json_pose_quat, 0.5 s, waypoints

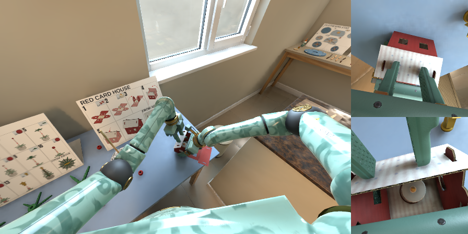R 429 -101 16, 29 50 -82, 86 -51 -1, 103. L 441 -81 97, -16 -30 -94, 87 -50 1, 36. Base. Camera 119 -11 626, 66 -9 -75, -14 -99 0
{"right": {"position": [0.429, -0.101, 0.016], "rotation": [0.152, -0.829, -0.471, -0.259], "gripper": 0.103}, "left": {"position": [0.441, -0.081, 0.097], "rotation": [0.089, 0.853, 0.492, -0.148], "gripper": 0.036}, "base": [0.000, 0.000, 0.000]}

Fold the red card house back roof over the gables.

{"right": {"position": [0.418, -0.123, 0.021], "rotation": [0.151, -0.832, -0.469, -0.254], "gripper": 0.104}, "left": {"position": [0.442, -0.080, 0.096], "rotation": [0.090, 0.853, 0.493, -0.149]}, "base": [-0.001, 0.000, 0.000]}
